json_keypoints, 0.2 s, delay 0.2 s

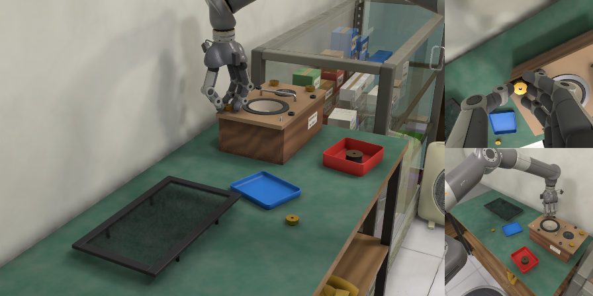R 733 -238 148, -2 -2 -100, -70 -72 3, 23, tips 0 -21 175, 30 15 176, 0 25 178, -30 16 176. Base. Camera 379 1218 683, 22 -88 -41, -97 -24 -1
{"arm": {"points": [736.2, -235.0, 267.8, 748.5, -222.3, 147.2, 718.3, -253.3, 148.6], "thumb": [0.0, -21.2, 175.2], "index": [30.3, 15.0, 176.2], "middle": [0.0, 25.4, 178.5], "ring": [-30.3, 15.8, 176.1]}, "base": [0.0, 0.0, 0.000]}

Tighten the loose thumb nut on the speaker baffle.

{"arm": {"points": [736.3, -241.2, 267.7, 747.0, -241.8, 147.3, 718.6, -239.8, 148.2], "thumb": [0.0, -13.6, 172.1], "index": [30.3, 15.7, 176.3], "middle": [0.0, 17.0, 176.2], "ring": [-30.3, 16.0, 176.1]}, "base": [-0.1, 0.0, -0.001]}
